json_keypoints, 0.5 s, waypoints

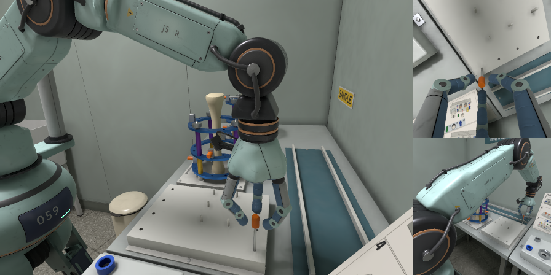R 648 -31 84, -1 3 -100, 87 50 1, 30, tips 0 -23 147, 20 11 147, -20 12 147. Base. Camera 675 -369 349, -29 90 -33, 96 29 -6
{"arm": {"points": [649.1, -34.6, 203.6, 626.6, -43.4, 83.5, 669.9, -18.5, 83.9], "thumb": [0.0, -23.1, 146.7], "index": [19.7, 11.1, 146.8], "middle": [-20.0, 11.6, 146.8]}, "base": [0.0, 0.0, 0.000]}

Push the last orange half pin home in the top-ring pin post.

{"arm": {"points": [648.8, -34.7, 196.3, 634.7, -38.9, 76.1, 661.6, -23.3, 76.5], "thumb": [0.0, -15.1, 146.2], "index": [12.2, 6.6, 145.8], "middle": [-12.5, 7.1, 145.8]}, "base": [0.1, 0.2, 0.000]}
